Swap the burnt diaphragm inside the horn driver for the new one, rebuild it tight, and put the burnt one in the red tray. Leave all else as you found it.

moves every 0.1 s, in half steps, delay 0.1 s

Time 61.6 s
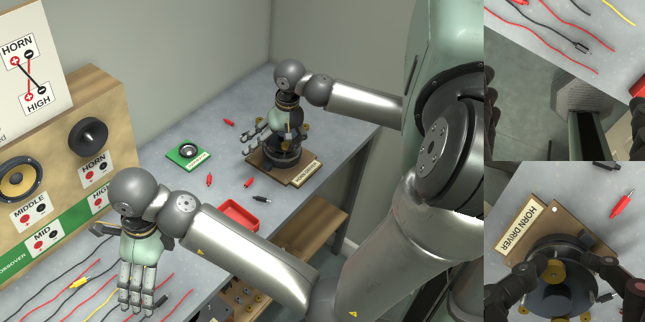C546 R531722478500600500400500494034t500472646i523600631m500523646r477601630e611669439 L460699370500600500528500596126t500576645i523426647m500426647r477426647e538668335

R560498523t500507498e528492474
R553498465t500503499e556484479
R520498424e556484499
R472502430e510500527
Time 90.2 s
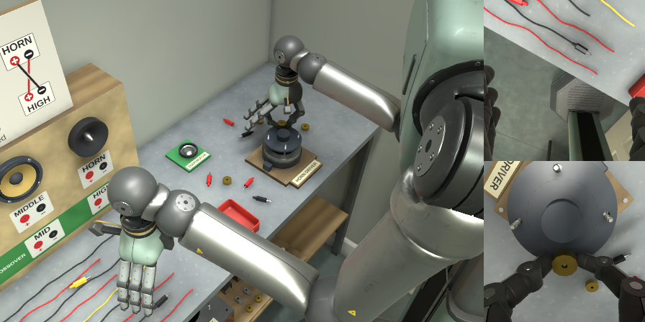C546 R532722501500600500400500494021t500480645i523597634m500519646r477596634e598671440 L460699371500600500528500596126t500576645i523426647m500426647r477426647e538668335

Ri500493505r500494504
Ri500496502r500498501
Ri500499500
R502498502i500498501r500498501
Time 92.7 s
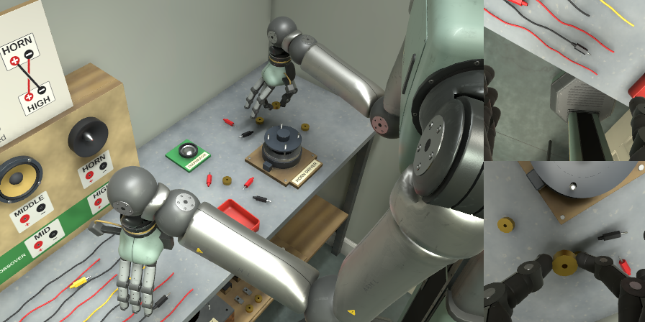C546 R529721520500600500405500469021t500480645i523582643m500518646r477582643e586671451 L460699371500600500528500596126t500576645i523426647m500426647r477426647e538668335

R491554559502536500500t500508497m500487495r500497502
R493554555502536502500t500509497i500497502m500486495r500496502
R494552549502536502500t500510496m500484494
R493544541502536500500t500510497i500498501
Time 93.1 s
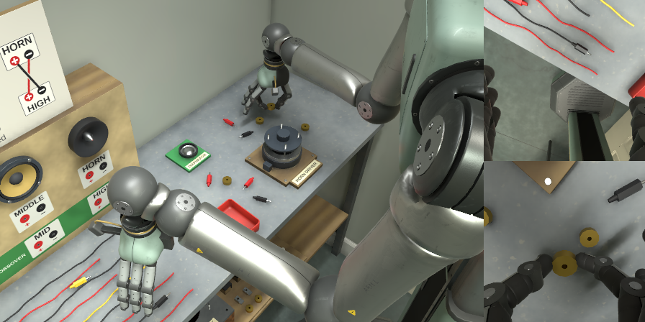C546 R527734533500600499400500497020t500480644i523580644m500518646r477580644e580669461 L460699371500600500528500596126t500576645i523426647m500426647r477426647e538668335

R496538528502530500500
R499532514502518502500r500499500
R500524504502510502500
R500512500
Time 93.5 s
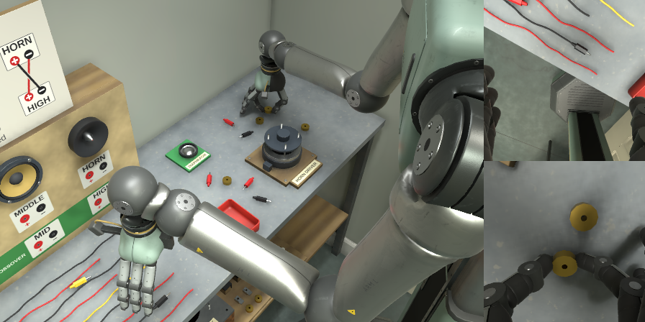C546 R526743540500600500402500518019t500481645i523578645m500518646r477578645e575667467 L460699371500600500528500596126t500576645i523426647m500426647r477426647e538668335

R502502498500500500500t500505498m500492497
R502498496500498500500t500500499m500499500
Rt500499500m500501500
R502496498500498500500
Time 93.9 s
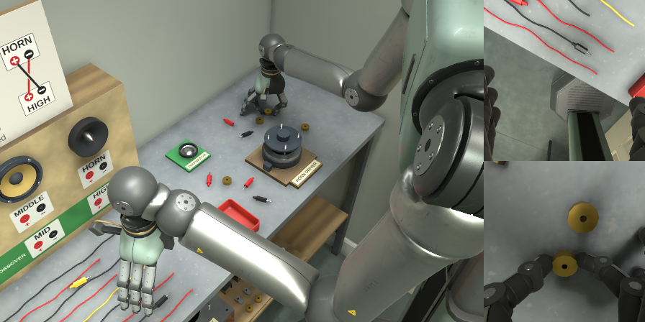C546 R526745540500600500402500520020t500480645i523578645m500518646r477578645e575667467 L460699371500600500528500596126t500576645i523426647m500426647r477426647e538668335

Rt500499500m500501500
Rt500499500
Rt500495500i500502499m500505500r500502499
Rt500494500i500512493m500506500r500513493
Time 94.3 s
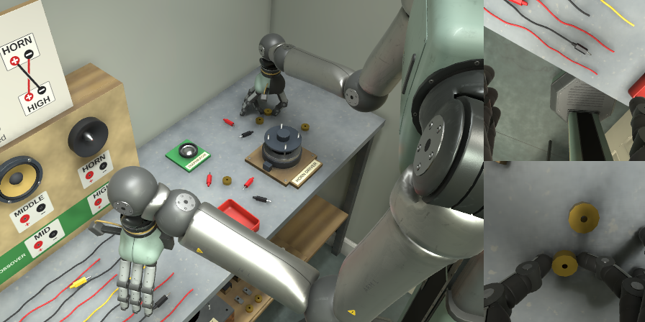C546 R526745540500600500402500519024t500478645i523578645m500520647r477578645e575667467 L460699371500600500528500596126t500576645i523426647m500426647r477426647e538668335

R502486496500504500500t500497500i500514493m500503500r500515492
R501466492500510500500t500495500i500514492m500504500r500516490
R502444480500516500500t500493500i500512492m500506500r500513491
R507428461500518500500t500493500i500509492m500507500r500510492
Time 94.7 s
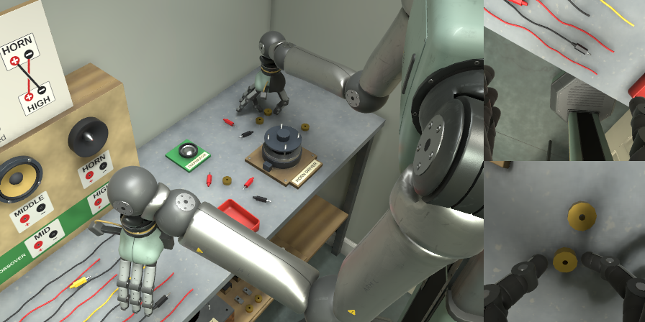C546 R526742540500600500402500522033t500474645i523592638m500525647r477591638e575667466 L460699371500600500528500596126t500576645i523426647m500426647r477426647e538668335

R509424441500520500500i500510492r500507494
R510428427500522500500r500504496
R511432417500522500500r500503498
R515440412500522500500r500501499
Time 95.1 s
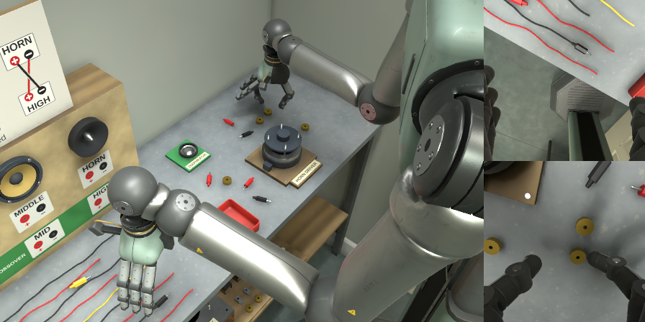C546 R527726529500600501407499537045t500468645i523599632m500531647r477601630e584670459 L460699371500600500528500596126t500576645i523426647m500426647r477426647e538668335

R514448408498522500500r500501500
R514454404498522500500
R516464404498522498500e563496491
R516472406498520498500e562494497
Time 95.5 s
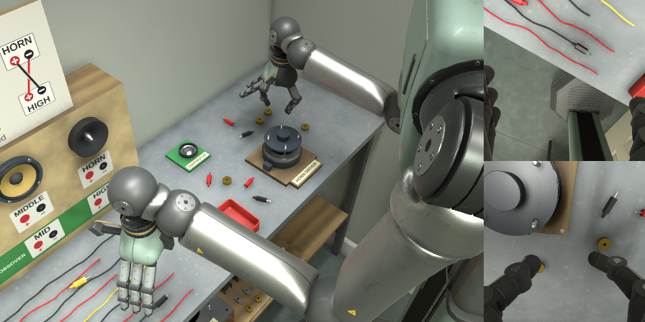C546 R531713507499600501416499554046t500467645i523602630m500531647r477603629e601671452 L460699371500600500528500596126t500576645i523426647m500426647r477426647e538668335

R513488421498520500500
R509510445500518500500
R505518467500512500500
hold
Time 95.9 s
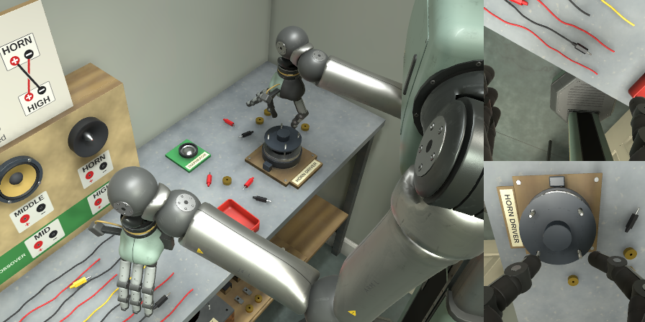C546 R533712493500600501423499564046t500467645i523602630m500531647r477603629e609670451 L460699371500600500528500596126t500576645i523426647m500426647r477426647e538668335

R502502498
hold
hold
R502518498498500500500
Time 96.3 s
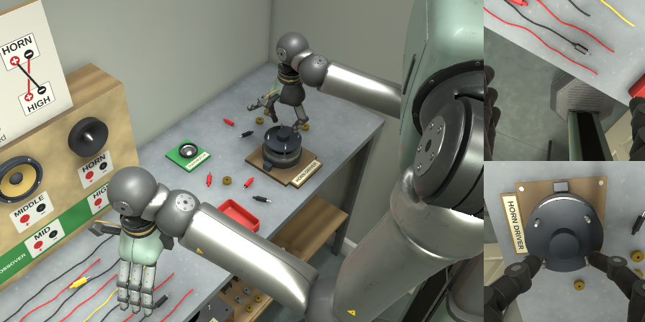C546 R533713491500600501425500566046t500467645i523602630m500531647r477603629e610670450 L460699371500600500528500596126t500576645i523426647m500426647r477426647e538668335

R500538496
R500540496
R500530498
R502516500
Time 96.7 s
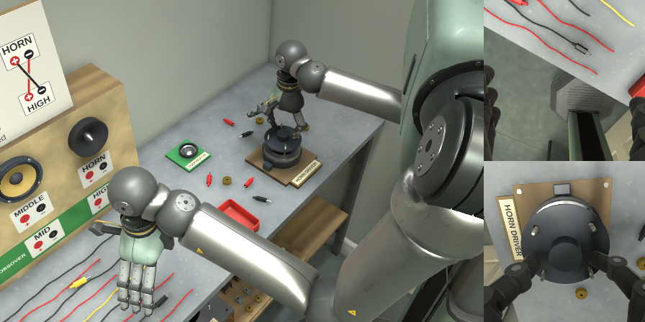C546 R533720490500600499425500566046t500467645i523602630m500531647r477603629e609670446 L460699371500600500528500596126t500576645i523426647m500426647r477426647e538668335

R502504500
hold
Rt500502500m500498500
Rt500505500m500495500
Rt500508500m500491500
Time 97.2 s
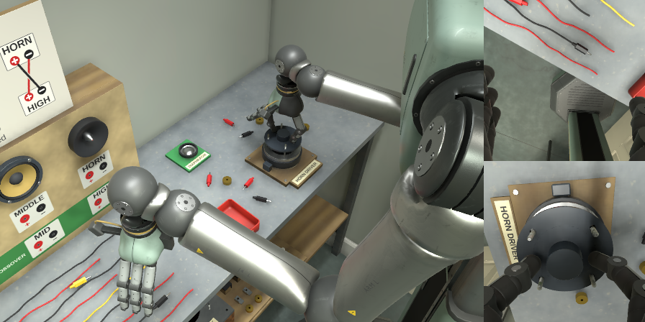C546 R533722491500600500425500566045t500468645i523602630m500531647r477603629e608670445 L460699371500600500528500596126t500576645i523426647m500426647r477426647e538668335

Rt500505500m500495500
Rt500505500m500495500
Rt500502500m500499500
Rt500507498i500499500m500487496r500499501
Rt500513496i500496503m500478492r500495504
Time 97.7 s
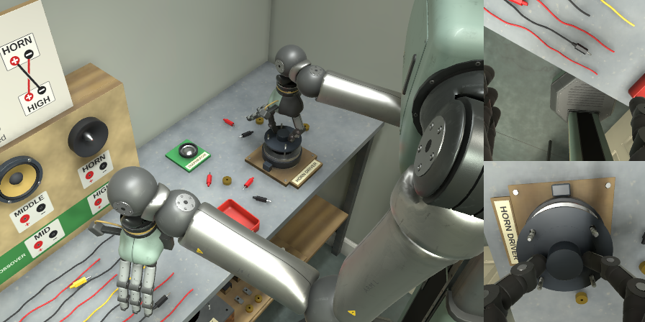C546 R533722491500600500425500566034t500474645i523602630m500525647r477603629e608670445 L460699371500600500528500596126t500576645i523426647m500426647r477426647e538668335

Rt500511496i500493506m500481493r500492507
Rt500513496i500493505m500481494
Ri500495504r500494505
Rt500513496i500496503m500481493r500493505
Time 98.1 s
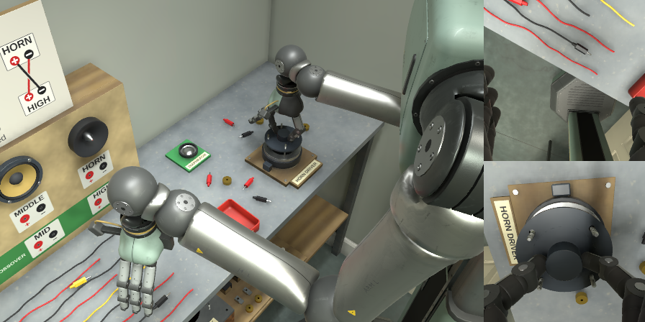C546 R533722491500600500425500566030t500475644i523594636m500523646r477597634e608670445 L460699371500600500528500596126t500576645i523426647m500426647r477426647e538668335

Rt500514496i500495503m500480493
R502494498i500497502m500479493r500496503
R502478498m500478492r500496502
R502460498t500515495i500497502r500497502
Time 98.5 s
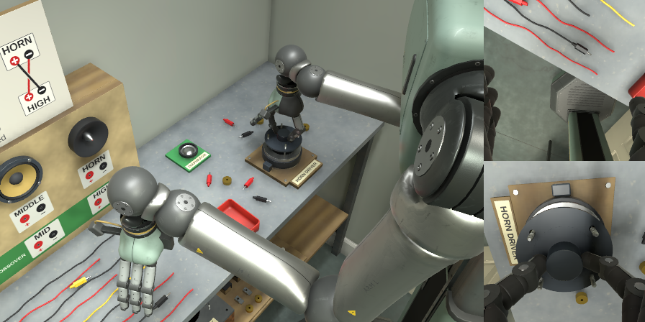C546 R533722491500600500425500566030t500475644i523588640m500523646r477590639e608670445 L460699371500600500528500596126t500576645i523426647m500426647r477426647e538668335

R502450498i500497501m500476491r500498501
R502446500i500498501r500497502
R504440502t500516495i500499500m500474490r500498501
R509440507t500518494i500496502m500471488r500498501
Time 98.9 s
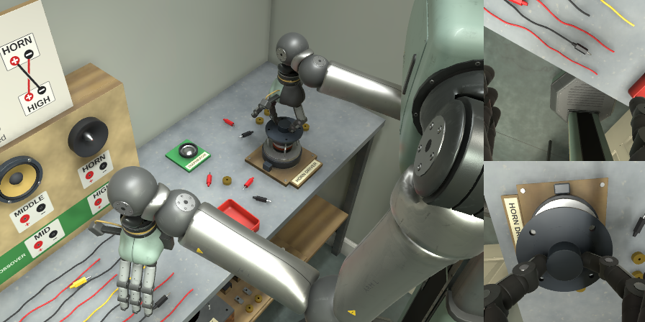C546 R533711491500600500425500566030t500475644i523586642m500523646r477586642e610670451 L460699371500600500528500596126t500576645i523426647m500426647r477426647e538668335

R533456529t500520492m500469486
R561476555i500496502r500498501
R574498566i500496502r500498501
R576518568t500520493r500498501
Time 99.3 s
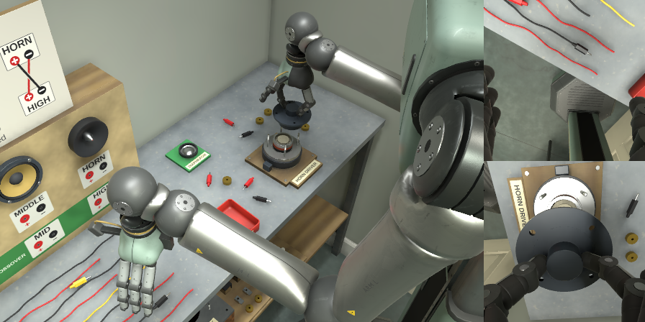C546 R540703497500600500425500566029t500476644i523582643m500523646r477585642e611669451 L460699371500600500528500596126t500576645i523426647m500426647r477426647e538668335

R572532566
R570538566i500498501r500498501
R568546565
R566552563
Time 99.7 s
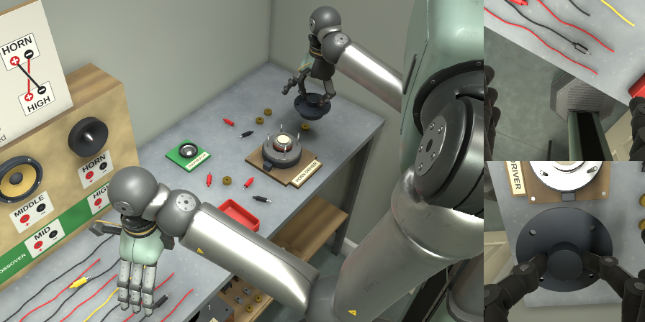C546 R556709512500600499425500566029t500476644i523579645m500523646r477583643e610670446 L460699371500600500528500596126t500576645i523426647m500426647r477426647e538668335

R561560559
R555566554
R541568539
R526566524
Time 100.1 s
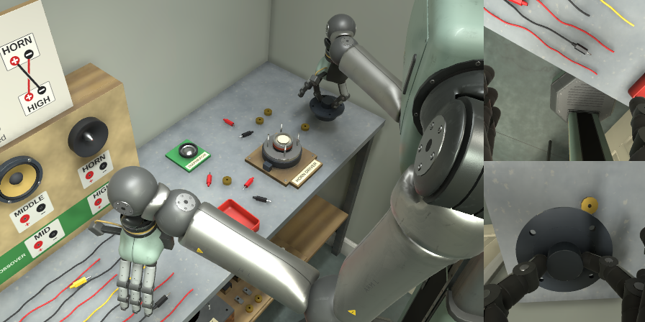C546 R569723525500600499425501566029t500476644i523579645m500523646r477582644e601671444 L460699371500600500528500596126t500576645i523426647m500426647r477426647e538668335

R513556511
R504538502502502500500
R502520500
R502508500t500515495m500476491r500499500
